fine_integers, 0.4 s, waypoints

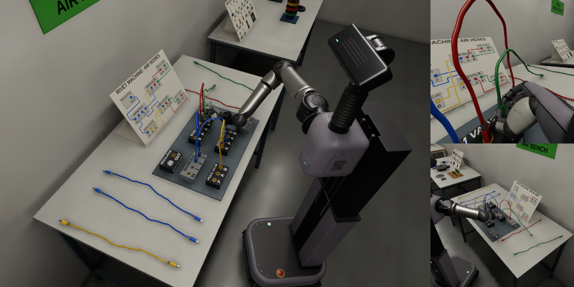R 466 -424 79, 86 -1 -51, 4 -100 8, 3, tips 15 27 91, 15 48 91, 6 38 53, -8 37 47. Base. Camera 549 636 1118, -9 -65 -76, -99 9 4
46606,-42441,7889,26842,1084,15298,268,1454,2746,9087,1541,4755,9147,558,3794,5265,-846,3678,4688,0,0,0

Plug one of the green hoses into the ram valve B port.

46707,-42494,7426,26711,1223,15199,0,1496,4035,8494,1910,3317,8095,560,3792,5275,-844,3675,4696,1,-5,1
